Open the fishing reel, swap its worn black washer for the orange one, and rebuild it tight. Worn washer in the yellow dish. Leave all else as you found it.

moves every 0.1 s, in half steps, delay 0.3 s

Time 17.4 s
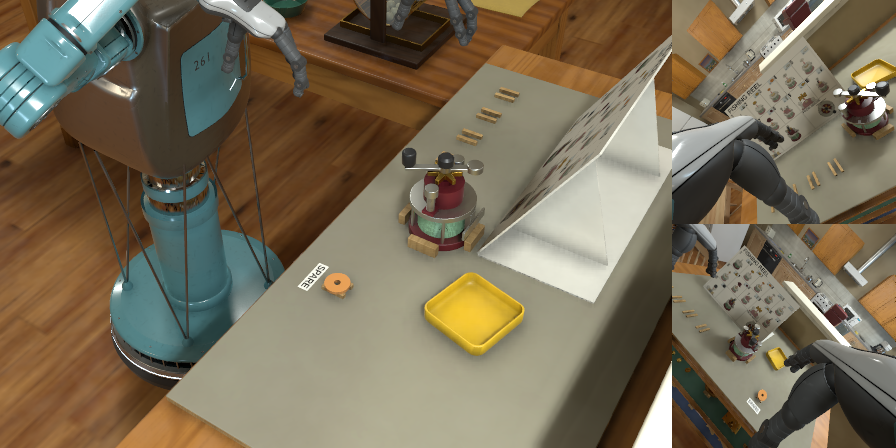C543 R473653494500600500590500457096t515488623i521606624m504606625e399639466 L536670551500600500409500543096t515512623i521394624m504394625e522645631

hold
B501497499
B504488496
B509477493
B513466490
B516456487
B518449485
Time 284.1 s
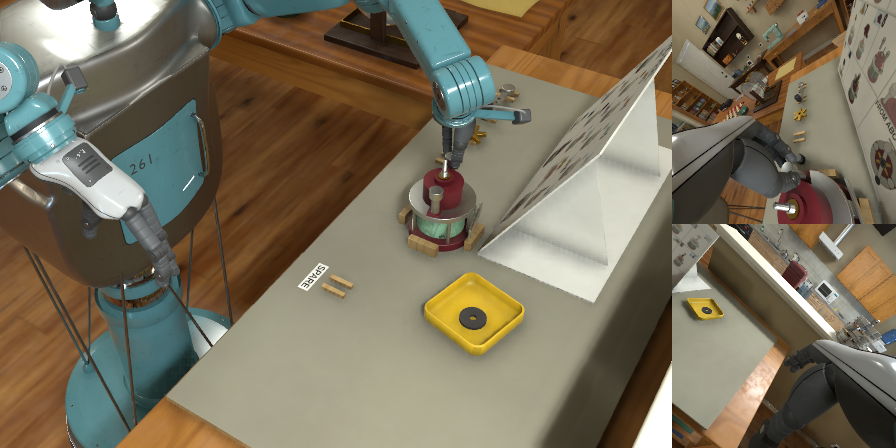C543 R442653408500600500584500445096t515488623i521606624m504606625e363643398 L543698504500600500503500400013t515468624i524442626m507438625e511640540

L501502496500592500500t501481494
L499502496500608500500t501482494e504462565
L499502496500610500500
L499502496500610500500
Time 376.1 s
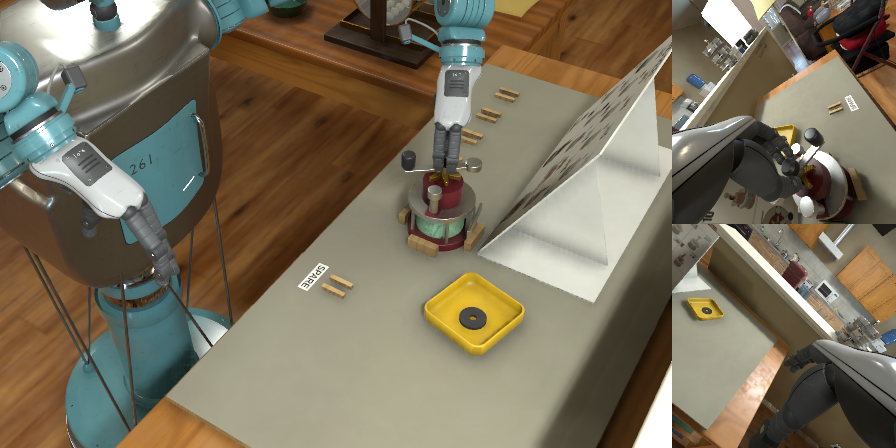C543 R442653408500600500584500445096t515488623i521606624m504606625e364643397 L538691495500600501492499600028t514474625i524431625m506431625e516643586

L498500500500408500500e495476475
L500498498500404500500e507496459
L502500498498396500500
L500498498498388500500
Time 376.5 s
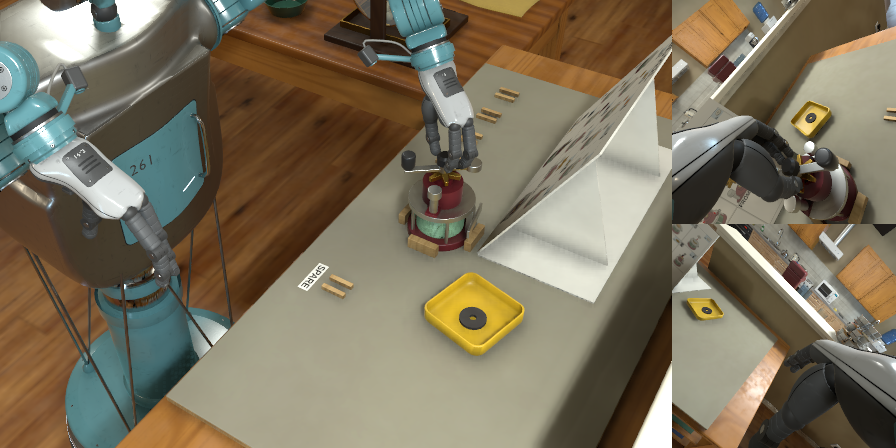C543 R441653408500600500584500445096t515488623i521606624m504606625e364644397 L538691495500600501433500574028t515475625i524432625m506431625e512633585

L500500498500384500500e485464395
L500500498502384500500
L500500498502384500500
L498502500502384500500e476498392
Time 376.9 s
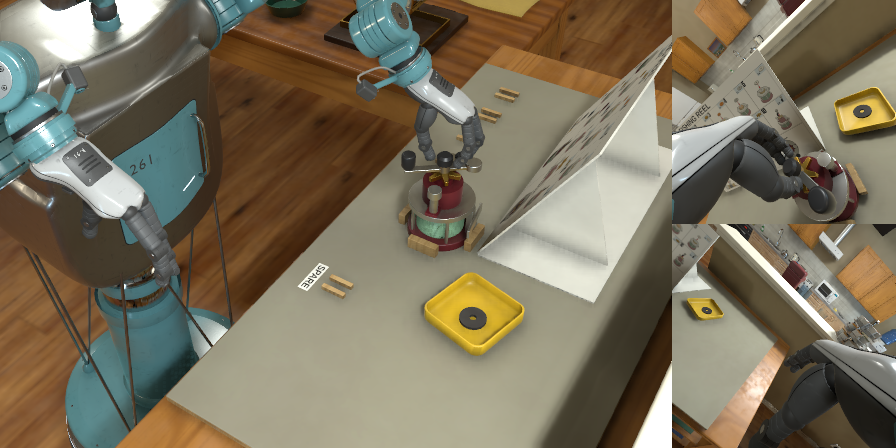C543 R441653408500600500584500445096t515488623i521606624m504606625e364643397 L538691494500600499400500505028t515475625i524432625m506431625e511629568

L498502500502386500500
L498498498500386500500e480524409
L498502498500386500500
L500502500500386500500e483544425
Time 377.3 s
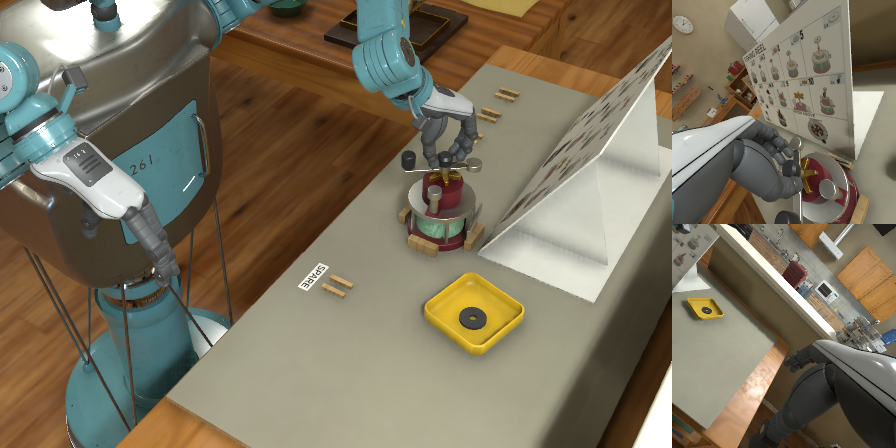C543 R442653408500600500584500445096t515488623i521606624m504606625e364643397 L538691494501600500430500429028t515475625i524432625m506431625e507628546

L500502500502416500500e481532445
L500498498500460500500
hold
hold
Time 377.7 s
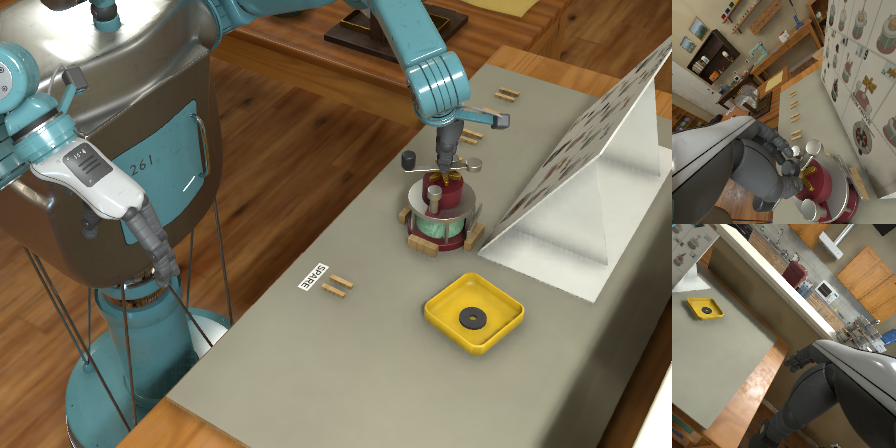C543 R442653408500600500584500445096t515488623i521606624m504606625e364643397 L538691494500600500499500400028t515475625i524432625m506431625e504636531

hold
L500500500
hold
hold
Lt500499500m500501500
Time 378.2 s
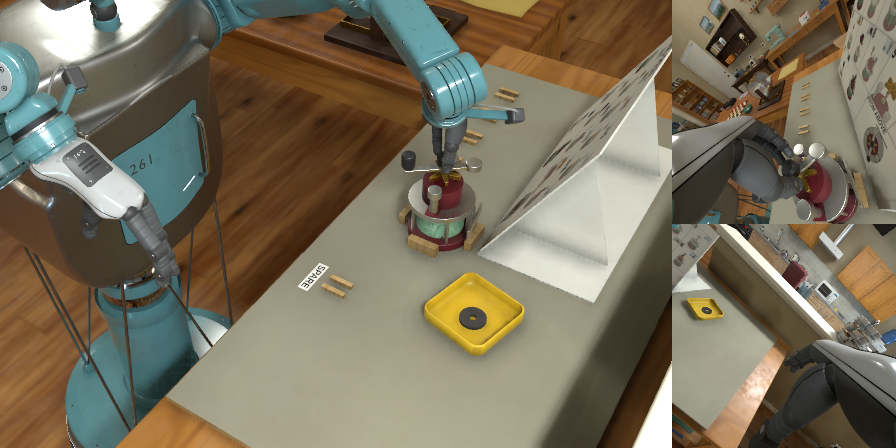C543 R442653408500600500584500445096t515488623i521606624m504606625e364643397 L538691494500600500503500400028t515475625i524432625m506431625e504636530

Lt500494500i499505500m500505500
hold
L500500500500502500500t500495500i500505500m500505500
Lt500500499i500505500m500505500
L500500500500506500500t500498499i500501500m500501500
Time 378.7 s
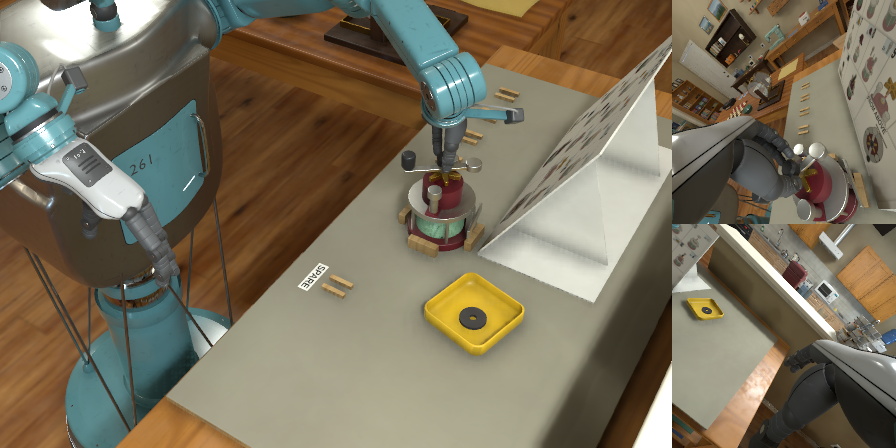C543 R442653408500600500584500445096t515488623i521606624m504606625e364643397 L538691494500600500503500400022t515472625i524435625m506435625e504636530

L500500500500516500500t501490497i499503499m500503498
L500502500500554500500t502482495i499505498m500506497
L500502500500590500500t502478493i499509497m500509496e501448553
L500500502500610500500
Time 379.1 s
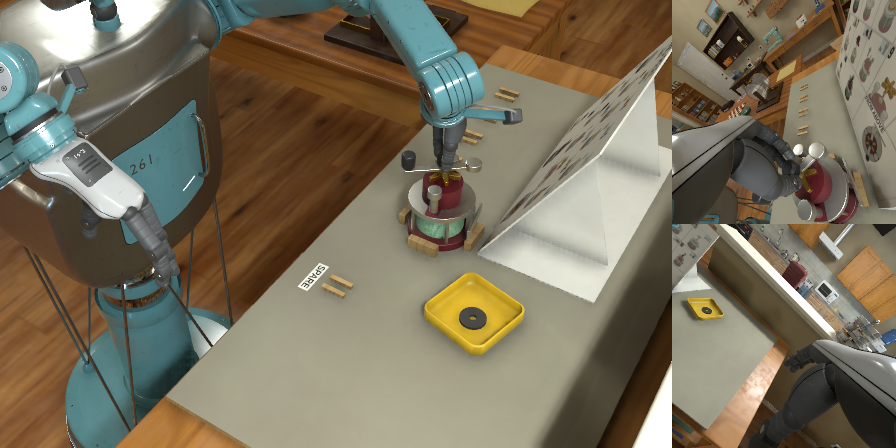C543 R442653408500600500584500445096t515488623i521606624m504606625e364643397 L538691494500600500497500400020t515471624i524437626m506437626e504635531

L502500502500612500500
L502500502500612500500t501480494e512466590
L502500502500614500500
L502500502500614500500e519494605
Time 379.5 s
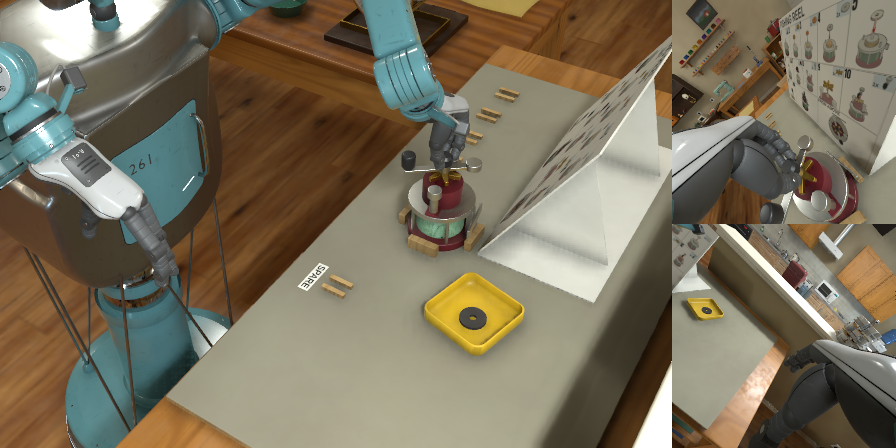C543 R441653408500600500584500445096t515488623i521606624m504606625e363643397 L538691494500600500431500428017t516470624i524438625m506437625e505626544

L502500502500612502500
L502500502500612502500e520524609
L502502502498612500500
L502500502498606500500
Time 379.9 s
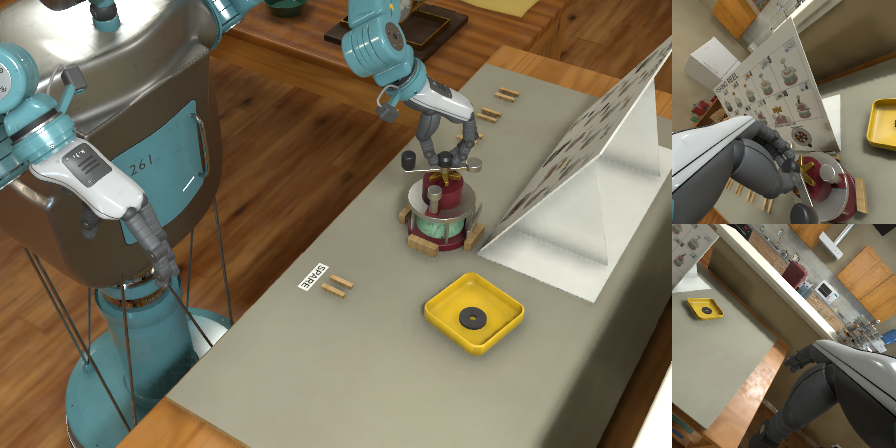C543 R442653408500600500584500445096t515488623i521606624m504606625e364643397 L538691494500600500400500502017t516469624i524437625m507437625e508624566

L502500500500598502500e512544566
L502502500500592502500
L502500500498590502500e520564529
L502500500498588500500e529584512
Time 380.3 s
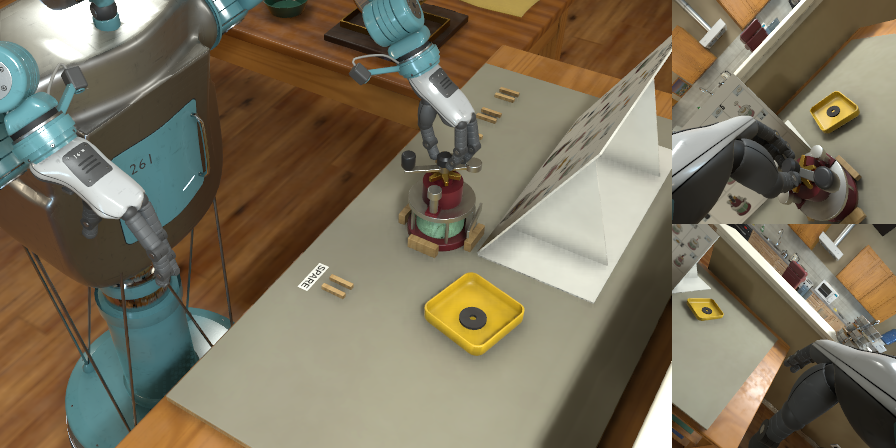C543 R442653408500600500584500445096t515488623i521606624m504606625e364643397 L538691494500600500431500572017t516468624i525437625m507437625e512632584

L502502500500592500500
L502502500500596500500
L502502500500604500500
L502502500500610500500
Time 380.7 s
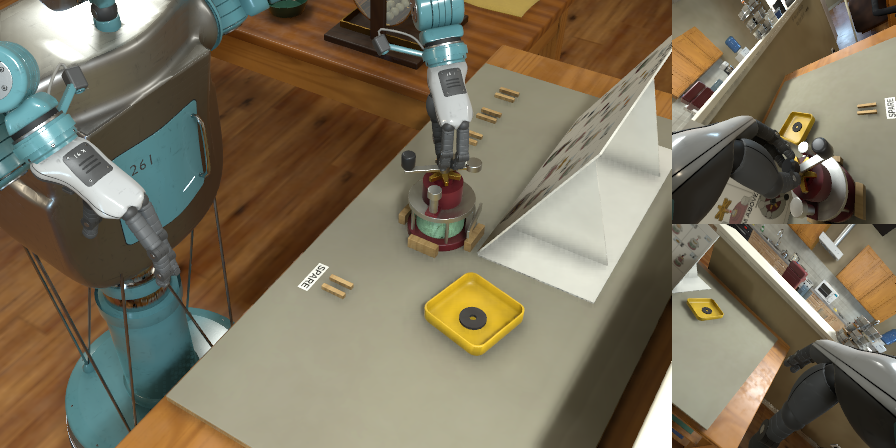C543 R442653408500600500584500445096t515488623i521606624m504606625e364644397 L538691495500600500489500599017t516468624i525437625m506437625e516646587

L500502498500614498500
L500502500500614498500e502510375
L500502500500612498500
L500502500502608498500t501482494i498510497m499510496e470490359
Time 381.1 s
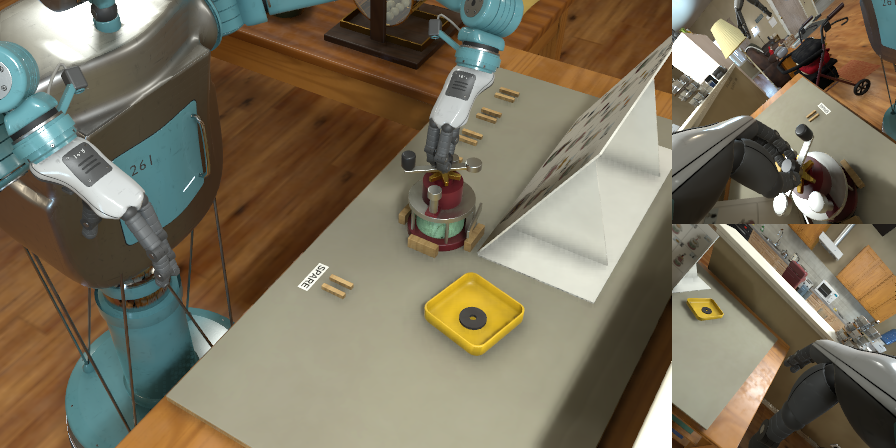C543 R442653408500600500584500445096t515488623i521606624m504606625e364644397 L538691494500600500562500578017t516468624i525437625m506437625e520654571

L498502500502582498500
L498500500502540498500
L500500502502512498500
hold
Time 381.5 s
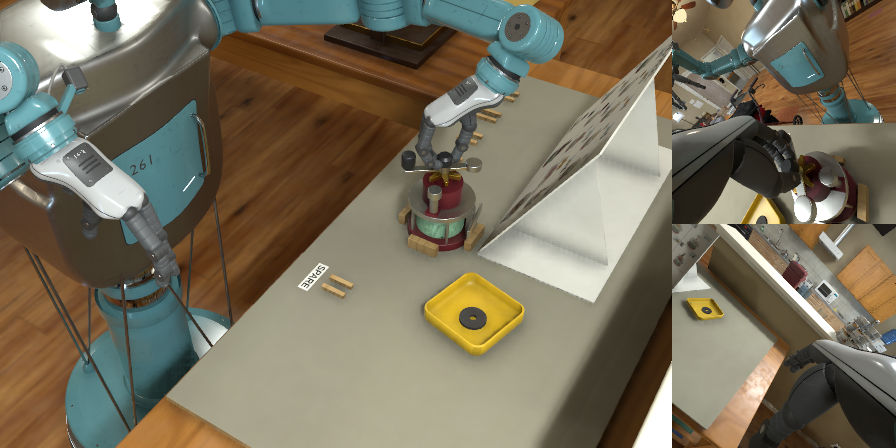C543 R442653408500600500584500445096t515488623i521606624m504606625e364643397 L538691494499600499599501517017t516469624i524437625m506437625e516653544

hold
L502500500502496498500t500490497i499504498m500504498
L504500501502488498500t500499500i500501500m500500501
L504500502502450498500t500501500i500499500m500499500e521490569
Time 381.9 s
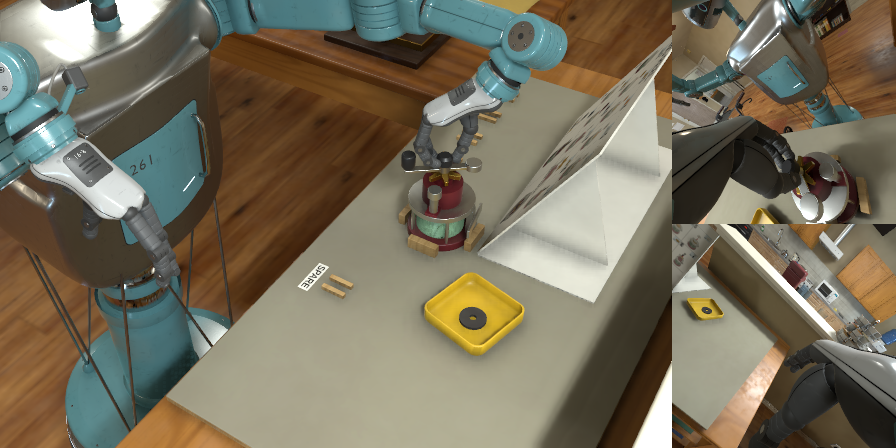C543 R442653408500600500584500445096t515488623i521606624m504606625e364643397 L538691494499600499599501511017t516469624i524438625m506438625e515653542

L502500502500410498500t500502500i500499500m500499500
L501500504500388498500t500502500i500499500m500498499
L502498502500384500500t500503500i500498500m500498499e508490640
L502498500498382500500t500504500i500496500m500497499
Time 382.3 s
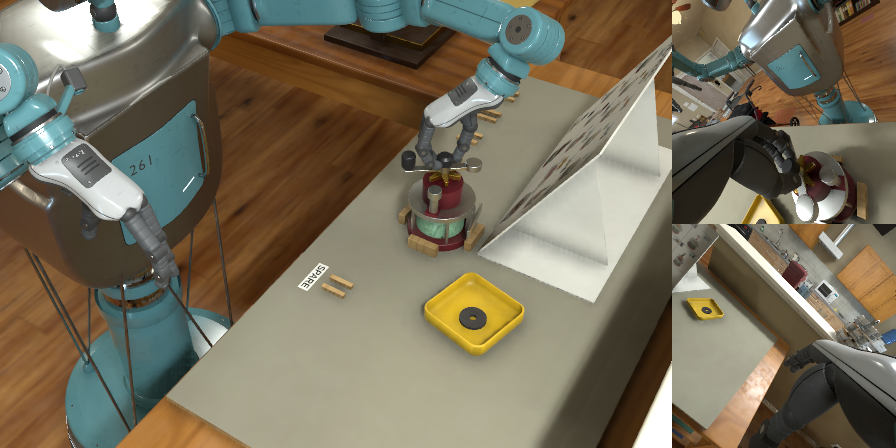C543 R441653408500600500584500445096t515488623i521606624m504606625e364644397 L538692494500600501590500543021t515471625i525436625m506435626e519652555

L500500500498384500500e484470607
L500500500496394499500i499498499m500499500
L498498500496402499500i499500500e475450553
L498498500498408500500
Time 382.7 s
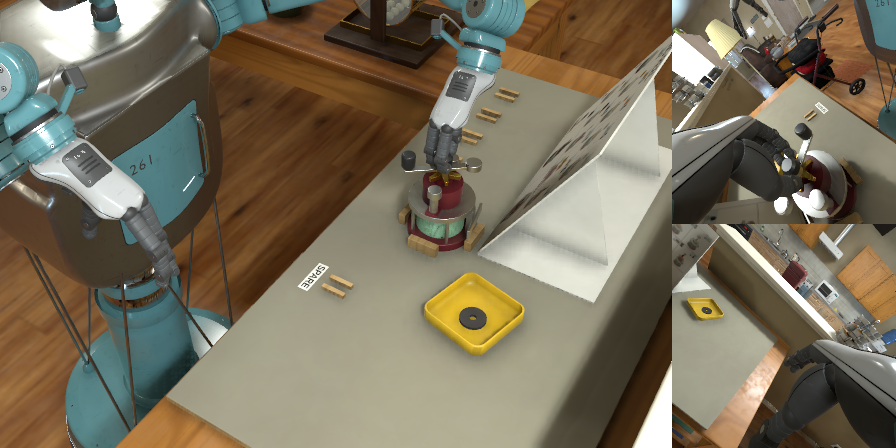C543 R442653408500600500584500445096t515488623i521606624m504606625e364643397 L538692495500600502528498596028t515475625i525432625m506432625e518648580

L500498500498410500500m501500500
L500498500498412500500
L498500500498408500500e495474477
L498500498500402500500e507496459
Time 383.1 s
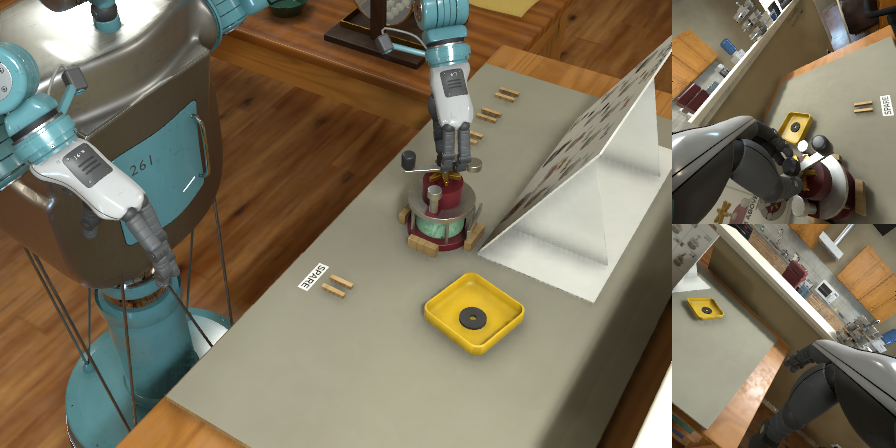C543 R442653408500600500584500445096t515488623i521606624m504606625e364644397 L538692495500600501460499592029t515475624i524432625m506432625e513638587

L501500496500396500500
L500500498500390500500e495470411
L500498498500386500500
L500500500500384500500e484476389
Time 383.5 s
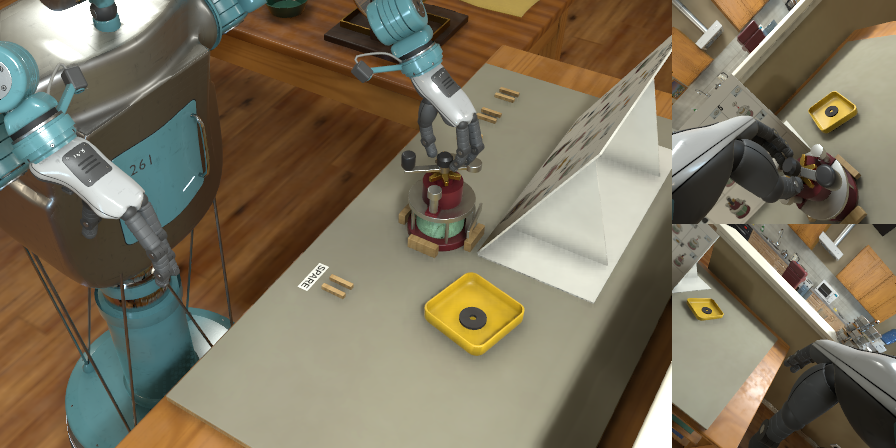C543 R442653408500600500584500445096t515488623i521606624m504606625e364644397 L538692495499600500411500545029t515475624i524432625m507432625e513634579

L500502500502384500500
L498502500502384500500e476496390
L498502498502384500500t500499500
L498500498502384500500e480528403
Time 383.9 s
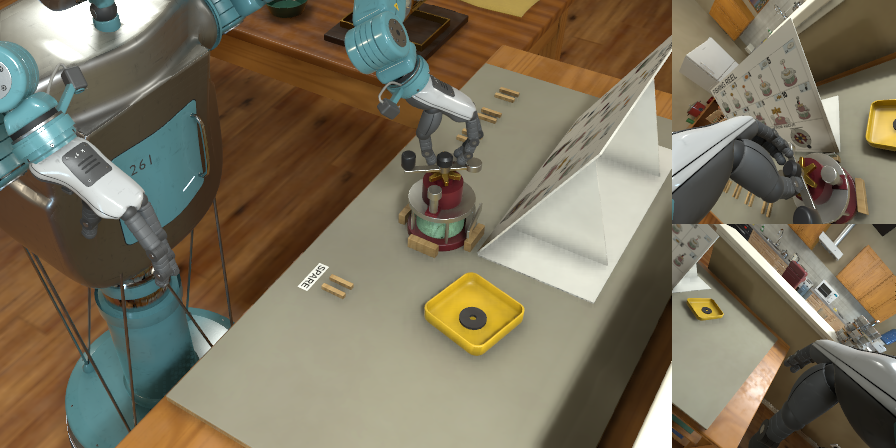C543 R442653408500600500584500445096t515488623i521606624m504606625e364643397 L539691494500600499407500464029t515476624i524432625m507432625e511629558

L498502500502386502500
L498502500502388500500e478538424
L498502500500416500500e477522441
L500498498500460498500
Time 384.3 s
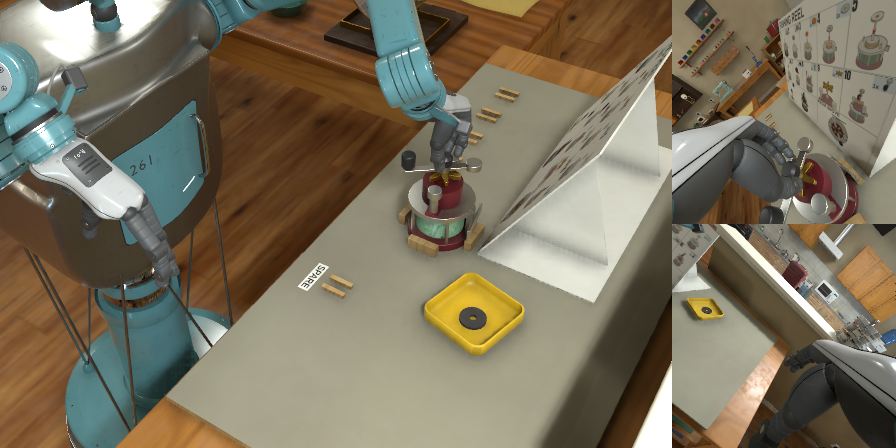C543 R442653408500600500584500445096t515488623i521606624m504606625e364644397 L538691494500600500466500406028t515475624i524432625m507432625e507634538

hold
hold
hold
hold
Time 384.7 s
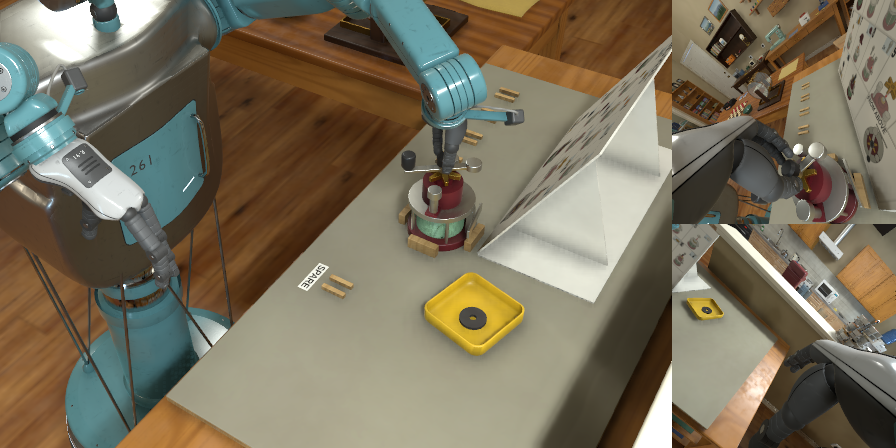C543 R442653408500600500584500445096t515488623i521606624m504606625e364644397 L538691494500600501504501400028t515475624i524432625m507432625e504637530

hold
L500500500t500496500i500504500m500502501
Lt500495500i500505500m500504501
L500500500498502500500t500495500i500505500m500505500
L500500500t499500500i500506500m500506500
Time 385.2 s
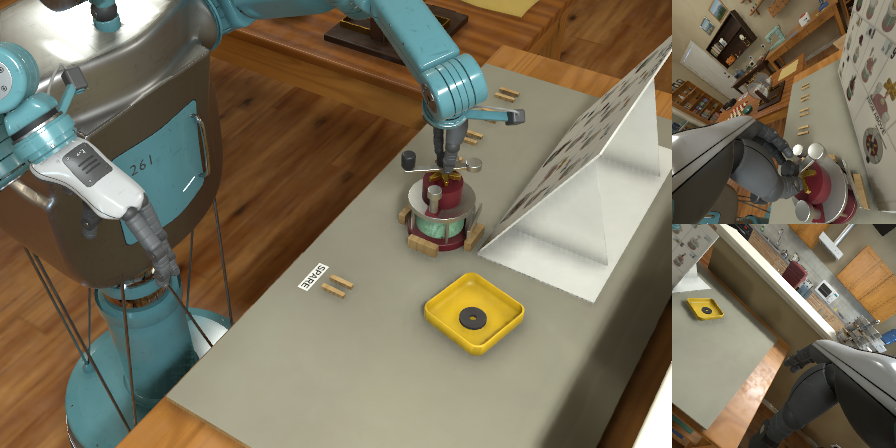C543 R442653408500600500584500445096t515488623i521606624m504606625e364644397 L538691494500600501503501400027t515474624i524432626m507432625e504637530

L500500500500506500500t500501500i500505500m500501500
L500500500500516500500i500506500
L500500500500552500500t500491498i499503499m500504498
L500500500500590500500t501484496i499505498m499508497e502448551
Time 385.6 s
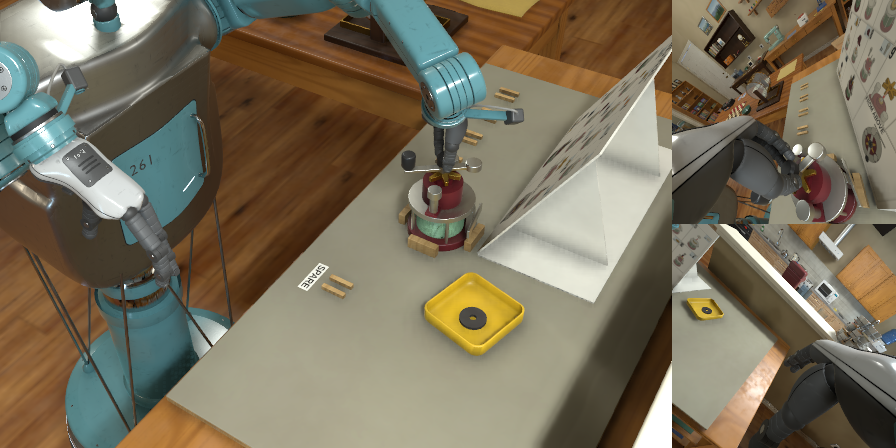C543 R442653408500600500584500445096t515488623i521606624m504606625e364644397 L538691494501600500501500400020t515473625i524439626m507436626e504636531

L498500500500610500500t501482495i499505497
L498500502500614500500t501482495i499507497m499508497
L498500502500614500500t499481494i498508497m500509497e513466588
L499500504500614500500t498481493m500509496
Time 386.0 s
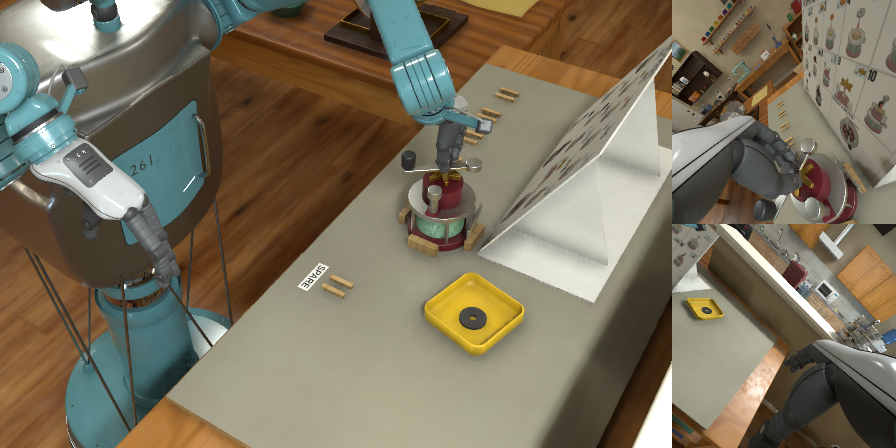C543 R442653408500600500584500445096t515488623i521606624m504606625e364643397 L538692494501600500448500415017t517470624i524440625m506438625e504628540

L499500504500614500500e516490607
L499500504500612502500e528522613
L501500506502612502500
L503500506500612500500
